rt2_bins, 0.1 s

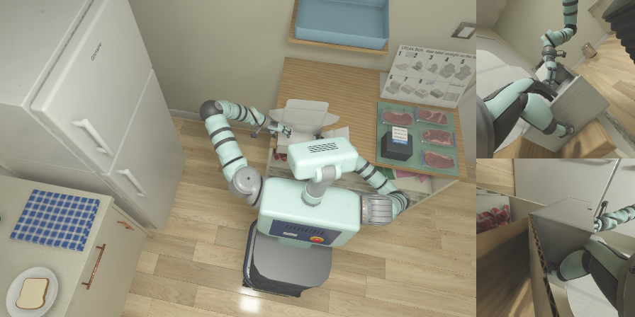R 479 -76 922, 82 6 -56, -7 100 0, 0, tips 13 34 104, 18 44 105, 2 44 104. L 444 114 933, 2 -33 -94, -5 94 -33, 58, tips 12 -4 104, 18 -75 105, 3 -76 106. Base. Camera -345 170 2250, 43 9 -90, 18 -98 -1

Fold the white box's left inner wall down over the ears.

0 128 128 128 128 128 128 255 128 128 128 128 128 128 128 128 128 128 130 123 141 129 128 72 128 128 128 128 128 128 128 128 128 128 128 128
